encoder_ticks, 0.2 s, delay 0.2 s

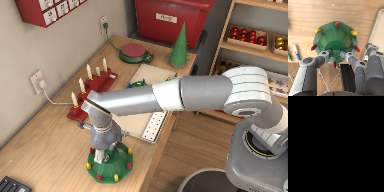R joints -53 39 -38 86 3 75 78, 602 267 126, 0 -3 -100, 2 -100 3, 18, tips 0 -21 175, 30 98 175, 0 20 177, -30 104 173. Torso joints 742. Camera 322 626 896, 26 -65 -72, -92 -40 3
1447,2496,1612,3031,2086,2904,2931,18,0,-21,175,30,98,175,0,20,177,-30,104,173,742

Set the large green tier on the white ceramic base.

1449,2502,1615,3035,2094,2893,2932,3,0,-16,173,30,98,175,0,11,174,-30,106,172,743
